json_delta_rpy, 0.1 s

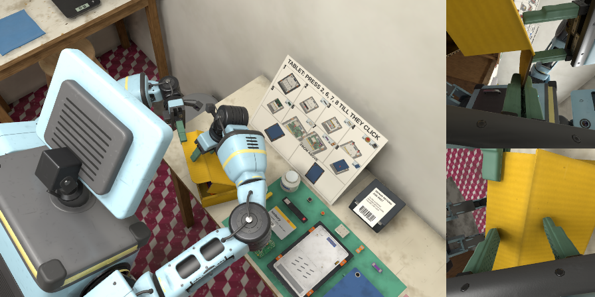R 494 23 158, -33 25 -91, 94 -1 -35, 62. L 479 106 155, -41 -91 -1, 6 -4 100, 3. Base. Camera 146 -500 1261, 32 39 -86, 77 -64 0

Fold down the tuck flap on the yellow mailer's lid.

{"left": {"position": {"x": -0.1, "y": -0.4, "z": -0.3}, "rotation": {"roll": -0.3, "pitch": -0.1, "yaw": -0.1}, "grip": 0.00}}
